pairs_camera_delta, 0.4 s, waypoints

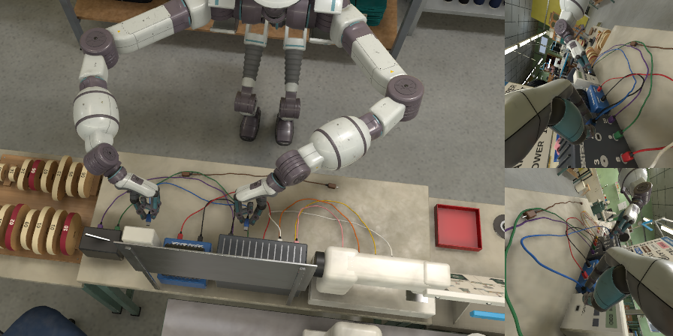R -351 157 1744, 3 86 50, 99 3 -11, 1, tips 20 43 153, 25 73 155, 9 56 78. L -16 164 1666, -10 84 53, 100 8 5, 1, tips 20 -43 153, 24 -73 154, 9 -55 79. Base. Camera 1757, 1 -42 -91

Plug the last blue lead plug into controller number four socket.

R: position x=-1 y=-1 z=-1 rotation rx=-0.4 ry=-0.1 rz=+0.0 grip=-1 thumb thumb_x=+3 thumb_y=+8 thumb_z=-2 index index_x=+0 index_y=-6 index_z=-2 middle middle_x=+0 middle_y=+0 middle_z=+0 | L: position x=+0 y=-1 z=-1 rotation rx=-0.3 ry=-0.1 rz=+0.0 grip=-1 thumb thumb_x=+2 thumb_y=-6 thumb_z=-1 index index_x=+1 index_y=+5 index_z=-1 middle middle_x=+0 middle_y=+0 middle_z=+1 | base forward=+0 left=+0 turn_left=+0.0
